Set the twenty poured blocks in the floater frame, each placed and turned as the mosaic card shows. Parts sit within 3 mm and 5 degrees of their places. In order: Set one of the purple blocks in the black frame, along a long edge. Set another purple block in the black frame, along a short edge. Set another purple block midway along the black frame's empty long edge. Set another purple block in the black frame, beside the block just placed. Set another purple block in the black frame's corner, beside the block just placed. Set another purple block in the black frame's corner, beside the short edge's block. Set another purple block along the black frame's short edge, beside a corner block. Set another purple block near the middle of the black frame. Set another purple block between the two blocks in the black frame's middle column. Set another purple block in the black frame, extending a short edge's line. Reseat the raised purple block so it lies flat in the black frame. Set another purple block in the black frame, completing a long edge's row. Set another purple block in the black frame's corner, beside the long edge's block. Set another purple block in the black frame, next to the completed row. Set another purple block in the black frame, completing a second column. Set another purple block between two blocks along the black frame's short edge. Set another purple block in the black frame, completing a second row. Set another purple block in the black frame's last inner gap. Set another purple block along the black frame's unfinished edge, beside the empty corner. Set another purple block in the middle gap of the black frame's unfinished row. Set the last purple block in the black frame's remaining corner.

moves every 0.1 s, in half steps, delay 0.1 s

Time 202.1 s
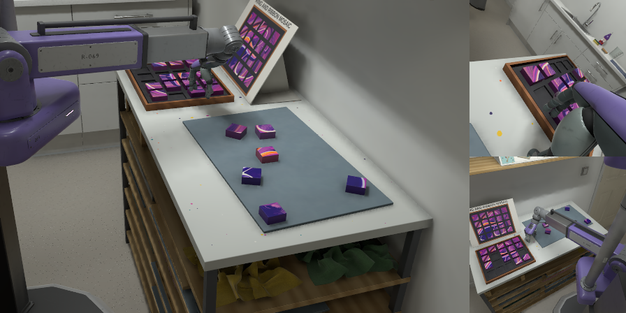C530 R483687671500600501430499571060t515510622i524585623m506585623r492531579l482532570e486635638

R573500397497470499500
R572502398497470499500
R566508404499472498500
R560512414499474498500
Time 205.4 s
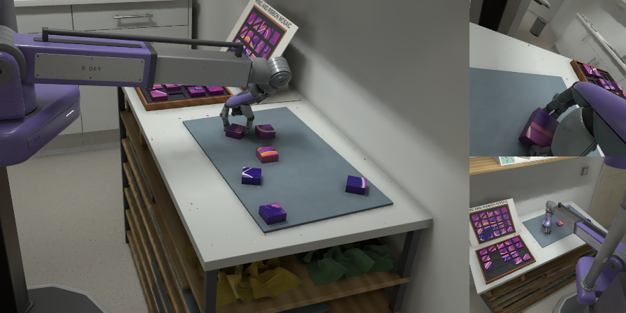C530 R509699636500600500409500541045t515516622i524576623m506576623r492528569l484530559e512645619

Rr500500496l500501498
hold
R497490499
R497480499r500500497
R499462498
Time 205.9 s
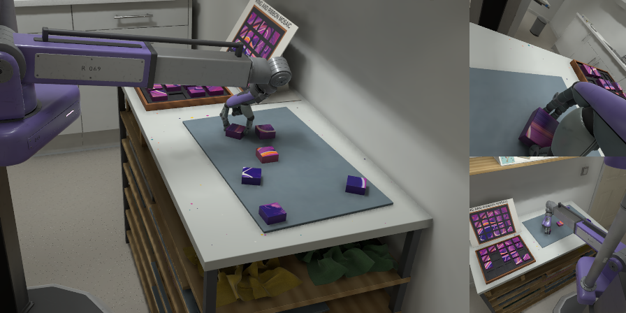C530 R508698636500600500409500541045t515516622i524576623m506576623r492528566l483531557e512644619

R499442498
R497446499
R497466499
hold
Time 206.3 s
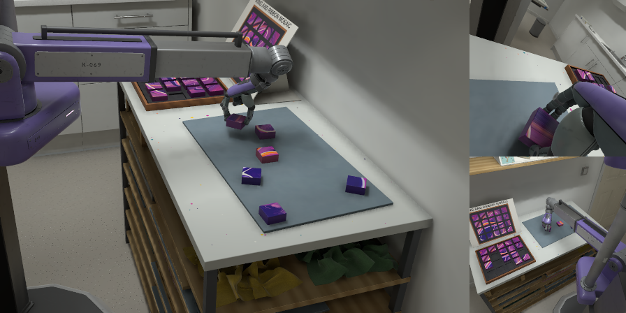C530 R508689636500600500409500541045t515516622i524576623m506576623r492528565l483531557e512636619

hold
hold
R488492511500506500500
R474486528500512500500
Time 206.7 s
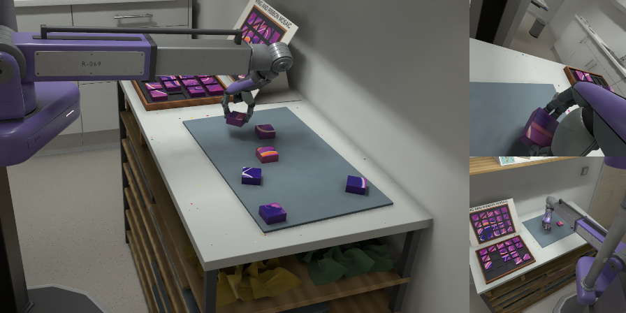C530 R508688637500600500409500542045t515516622i524576623m506576623r492528565l483531557e511636619

R455484550500520500500
R440486570500526500500
R429488583502530499500
R424492593502534499500
